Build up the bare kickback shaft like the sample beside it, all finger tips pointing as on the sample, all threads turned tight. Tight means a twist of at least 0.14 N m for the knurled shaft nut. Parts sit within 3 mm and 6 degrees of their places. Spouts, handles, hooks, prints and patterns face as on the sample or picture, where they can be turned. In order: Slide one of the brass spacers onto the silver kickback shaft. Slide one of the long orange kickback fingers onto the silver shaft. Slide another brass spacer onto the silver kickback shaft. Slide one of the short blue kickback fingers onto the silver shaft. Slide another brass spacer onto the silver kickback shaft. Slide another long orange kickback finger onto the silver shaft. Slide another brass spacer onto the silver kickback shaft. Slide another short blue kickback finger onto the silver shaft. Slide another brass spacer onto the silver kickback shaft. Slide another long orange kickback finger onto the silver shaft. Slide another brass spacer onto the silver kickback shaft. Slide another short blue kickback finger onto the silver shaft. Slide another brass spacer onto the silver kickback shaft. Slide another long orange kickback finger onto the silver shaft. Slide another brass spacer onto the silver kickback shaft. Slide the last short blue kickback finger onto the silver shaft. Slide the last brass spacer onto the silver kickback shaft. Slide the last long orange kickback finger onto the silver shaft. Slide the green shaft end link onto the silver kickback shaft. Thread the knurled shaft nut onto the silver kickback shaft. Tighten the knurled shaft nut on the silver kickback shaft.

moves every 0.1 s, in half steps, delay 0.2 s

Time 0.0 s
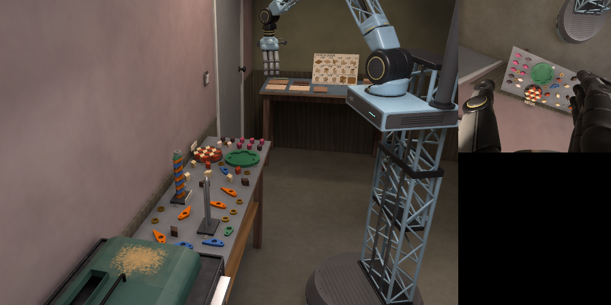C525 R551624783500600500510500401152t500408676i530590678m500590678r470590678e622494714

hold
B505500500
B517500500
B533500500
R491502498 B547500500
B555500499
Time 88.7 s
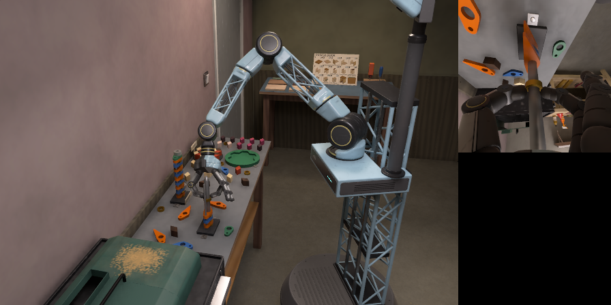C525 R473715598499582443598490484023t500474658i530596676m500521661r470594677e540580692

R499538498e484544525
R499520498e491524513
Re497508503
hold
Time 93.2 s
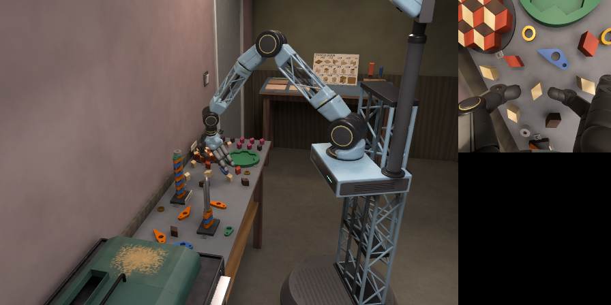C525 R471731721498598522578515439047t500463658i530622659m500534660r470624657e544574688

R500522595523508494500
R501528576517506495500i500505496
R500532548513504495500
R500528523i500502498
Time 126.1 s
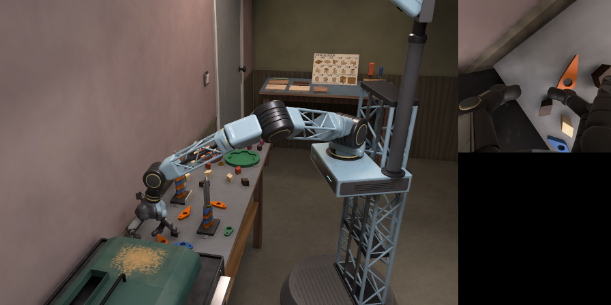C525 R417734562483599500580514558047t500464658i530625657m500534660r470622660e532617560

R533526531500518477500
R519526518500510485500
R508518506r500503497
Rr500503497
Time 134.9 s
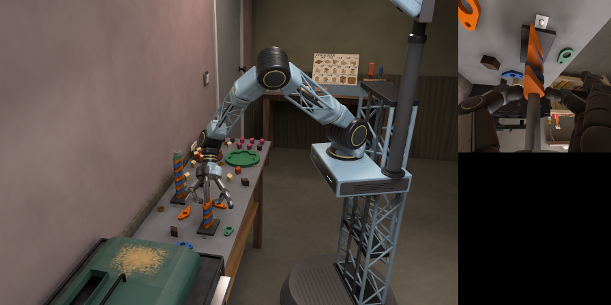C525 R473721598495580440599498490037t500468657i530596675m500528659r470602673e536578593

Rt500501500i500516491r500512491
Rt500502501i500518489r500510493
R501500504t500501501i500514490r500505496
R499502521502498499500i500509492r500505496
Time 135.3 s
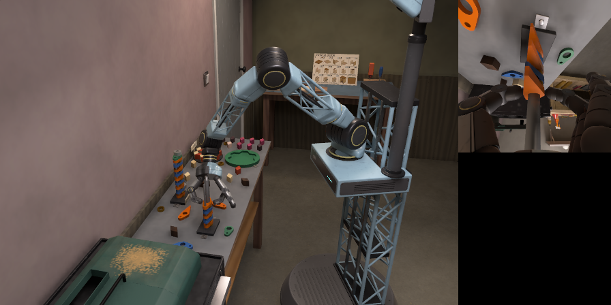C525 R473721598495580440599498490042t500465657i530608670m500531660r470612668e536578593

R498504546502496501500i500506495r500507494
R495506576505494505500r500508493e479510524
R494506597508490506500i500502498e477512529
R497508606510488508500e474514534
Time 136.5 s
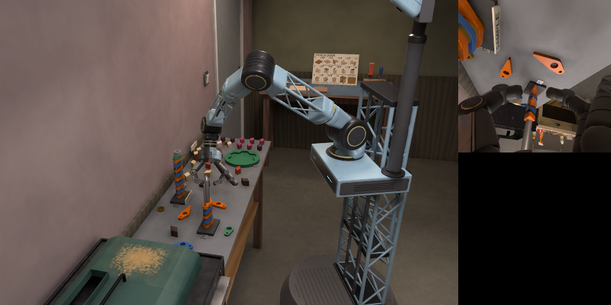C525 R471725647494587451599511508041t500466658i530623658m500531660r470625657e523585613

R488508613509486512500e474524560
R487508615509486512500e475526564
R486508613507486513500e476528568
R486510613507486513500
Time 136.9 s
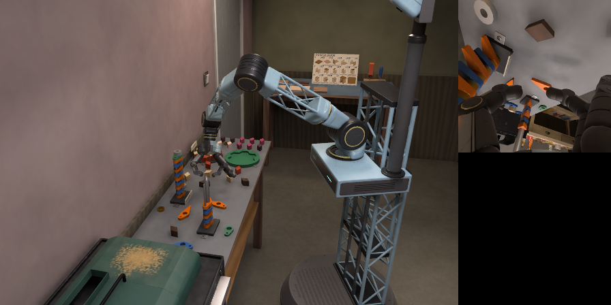C525 R468727673492589456596519521041t500466658i530623659m500531660r470625657e516591628

R486512613507486513500
R486514613507486513500e483534577
R486516613505486513500e485538578
R488516611505486513500e488540580
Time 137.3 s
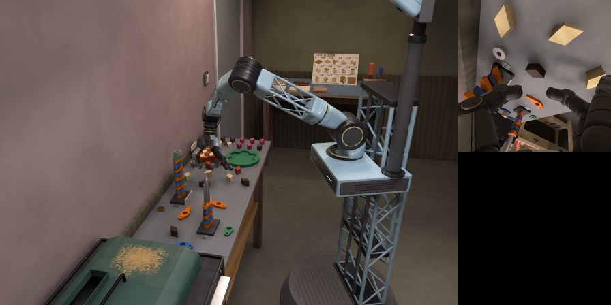C525 R465729694489590459592525530041t500466658i530623659m500531660r470625657e513596640

R489516606505486513500e492538581
R490520587503488512500e495536569
R492524564503492510500
R496526534
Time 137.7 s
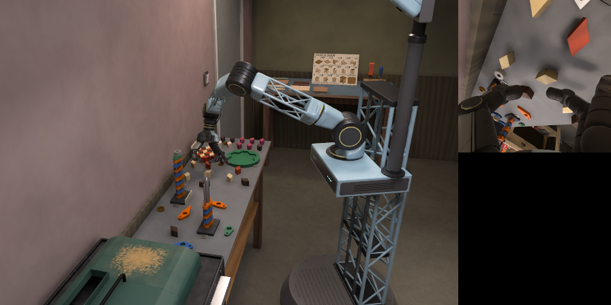C525 R462732717486591460586531541041t500466658i530623659m500531660r470625657e511604657

R498522515
R499514502501500502500
hold
R500500500i500502498
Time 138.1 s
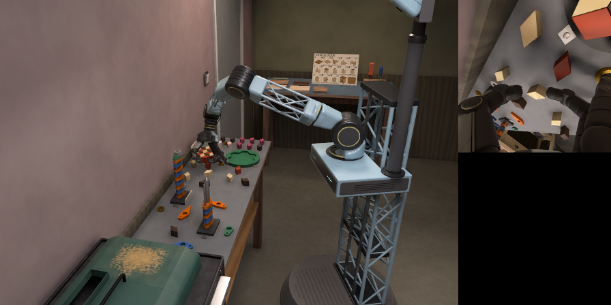C525 R461737726484590460583534545041t500466658i530623659m500531660r470625657e510610665

hold
R501500498i500503497
R502500483
R504500468i500504496
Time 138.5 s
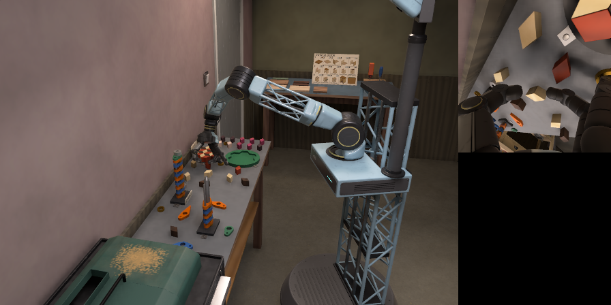C525 R461738726483590461582535545041t500466658i530623659m500531660r470625657e510610665

R503500458
R503498458i500504495e499486465
R504498466
R502498477i500504495
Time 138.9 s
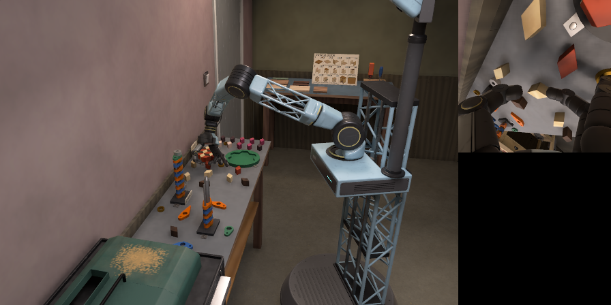C525 R462738721483590461582535545041t500466658i530623659m500531660r470625657e510607662

R501486489i500505494
R501472498i500506493
R500462500i500504495
R500464500i500503497
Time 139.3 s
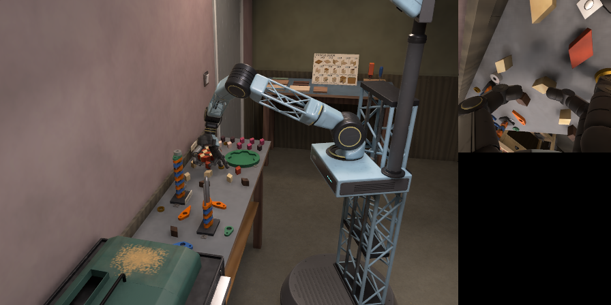C525 R462737715483590461582535545041t500466658i530622659m500531660r470625657e510605657

R500478500i500502498
hold
hold
hold
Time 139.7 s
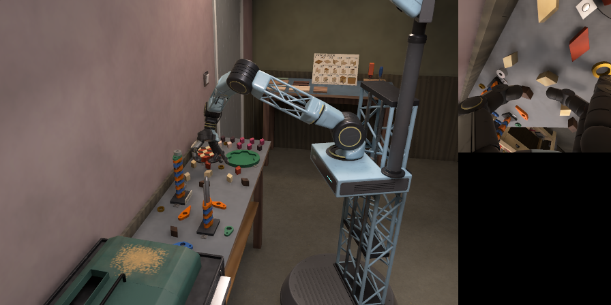C525 R462730715483590461582535545041t500466658i530621660m500531660r470625657e512601656

R513506511509498496500i500503497
R526514522516494492500
R542524534525492485500e486518462
R553530544532492481500i500503497e481526451
R561534552540492477500e478532440
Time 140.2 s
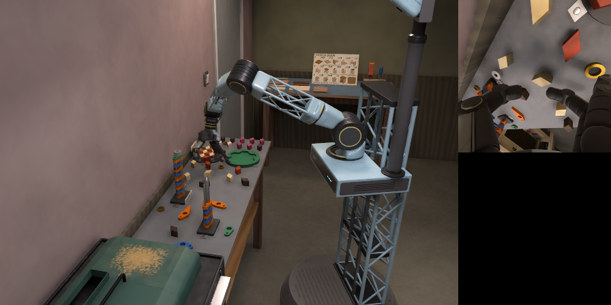C525 R466732718488594467582528549041t500466658i530620661m500531660r470625657e511602653

R562534554541492477500i500503497e477538438
R557538551538494480500i500503497e478544442
R547538544533496483500i500503497e478552448
R531536533525498485500i500503497e480552462
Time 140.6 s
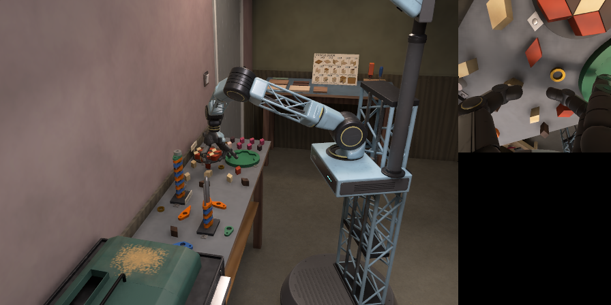C525 R477738728501599489582505557041t500466658i530618662m500531660r470625657e508607644

R514536521516498490500
R505532511509500496500i500505496
R503526505
Ri500506495
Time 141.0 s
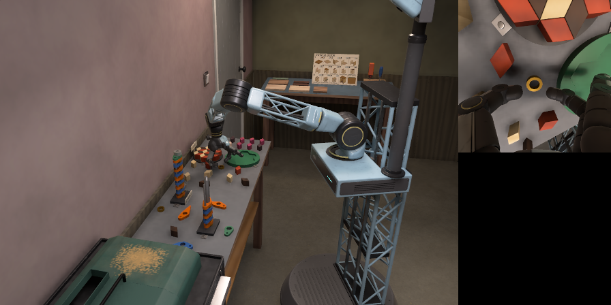C525 R484746736511599506580487559041t500466658i530616665m500531660r470625657e504617637

R500504500i500505496
Ri500504496
hold
Rt500502500m500499500
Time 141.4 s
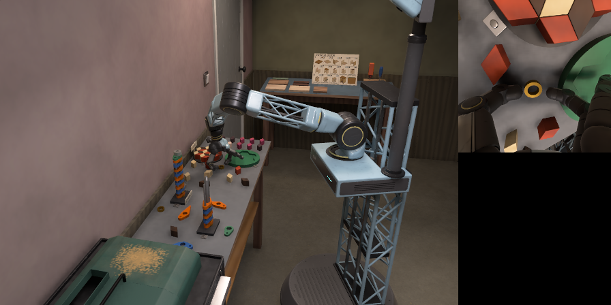C525 R484749737512599508580486558041t500466658i530622660m500531660r470625657e503619637

Rt500506500m500496500
R500500500
Rm500496500
Rt500503500m500496500
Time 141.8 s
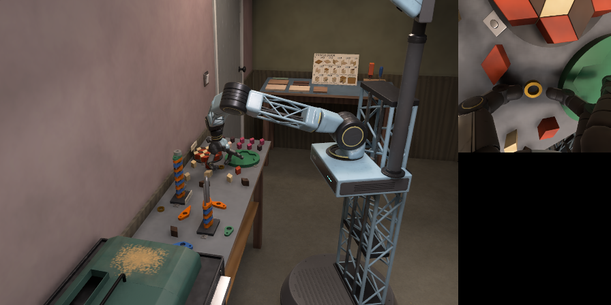C525 R484749737512599508580486558038t500468658i530624657m500530660r470625657e503619637

Rm500496500
Rt500503500m500496501
Rt500503500m500496501
Rt500504500m500499500
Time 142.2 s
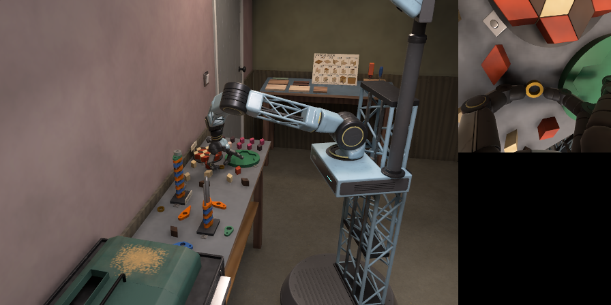C525 R484749737512599508580486558029t500473658i530624657m500525660r470625657e503619637

Rt500501498i500498502m500495497r500498501
Rt500504497i500494505m500489494r500493506
Rt500507496i500493506m500484492r500493506
Ri500492506m500486493r500492506
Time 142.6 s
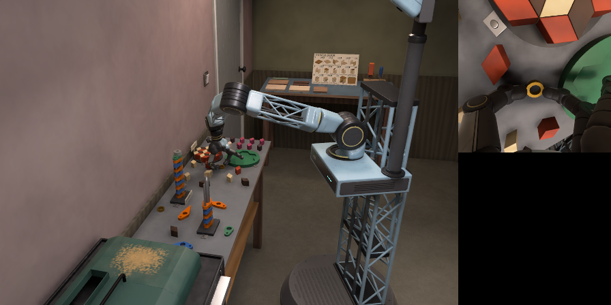C525 R484749737512599508580486558026t500474658i530623658m500524660r470623658e503619637

Rt500509496i500492506m500485493r500492506
Ri500492506r500492506
Ri500492505r500492505
Ri500492505r500492505
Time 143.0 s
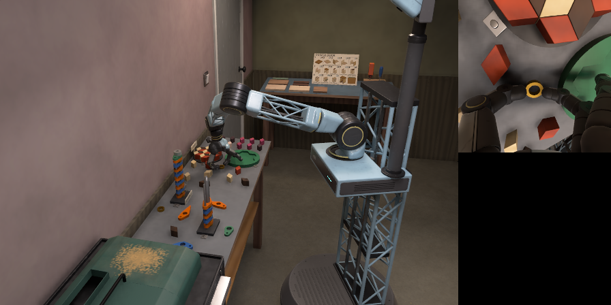C525 R484749737512599508580486558026t500474658i530615665m500523660r470614665e503619637

Ri500492505r500492505
Ri500492505r500492505
Ri500492504r500493504
R500498500
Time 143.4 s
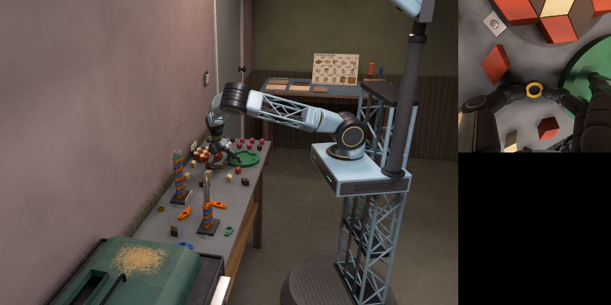C525 R484749737512599508580486558026t500474658i530605671m500523660r470605671e503619637

R499492498i500495502
R498482494i500495502r500497501
R499466482500502500500
R499454463500504500500r500498501
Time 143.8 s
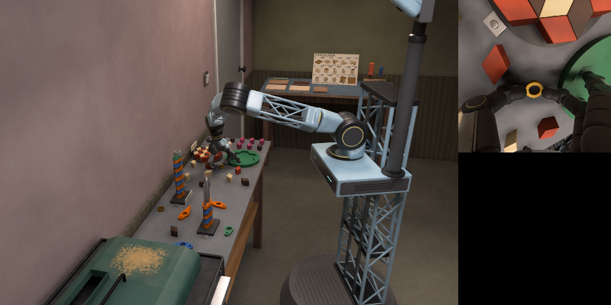C525 R484749737512599508580486558026t500474658i530598675m500523660r470599675e503619637

R496444437500508500500r500497501e517462440
R493440419498510501500e521460424
R492442407498510501500
R493446403500510500500
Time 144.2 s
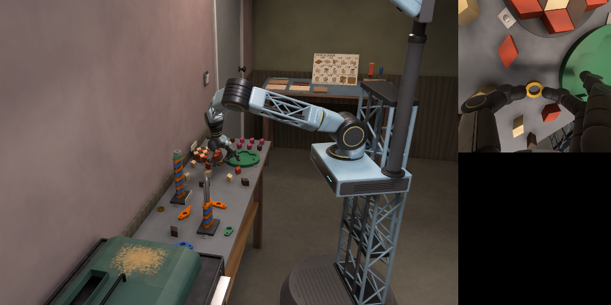C525 R484740729512599508582486556026t500474658i530595676m500523660r470596676e506612630

R493448401499508498500
R492450399499508498500e538466416
R492452399498508499500e538472418
R492454397498508501500e543472419
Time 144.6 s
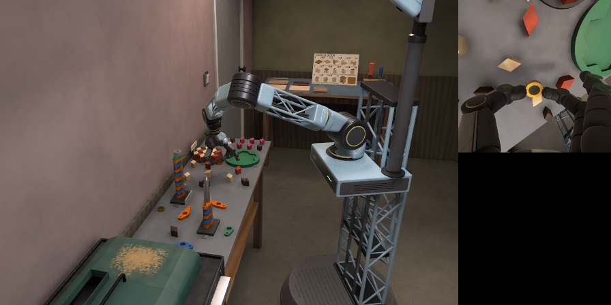C525 R482729710512599507586487550026t500474658i530595676m500523660r470594676e512603612

R492452399500508500500e546472422
R492452399499508498500e549474425
R492452399498508499500e550474429
R492454399498510501500e553476432
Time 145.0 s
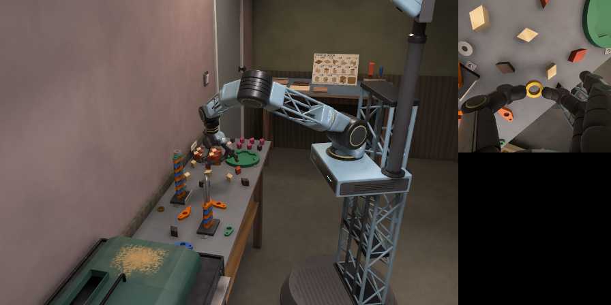C525 R481719689511599506589487545026t500474658i530595676m500523660r470594676e521597595

R492454399498510501500e554478436
R492454399499508498500
R492454399499508498500
R492454399498508501500
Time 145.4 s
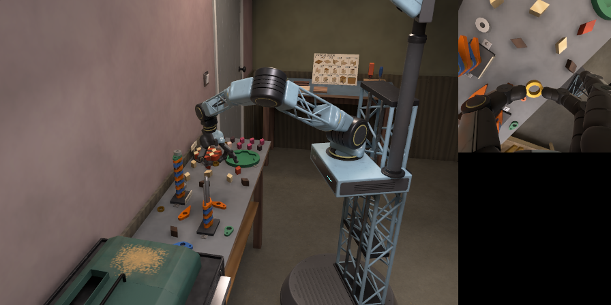C525 R479709668512599505591487538026t500474658i530595676m500523660r470594676e533591580

R492454399498508501500e557486448
R492454399498508501500e555492448
R492456397499508498500
R492456399498508501500
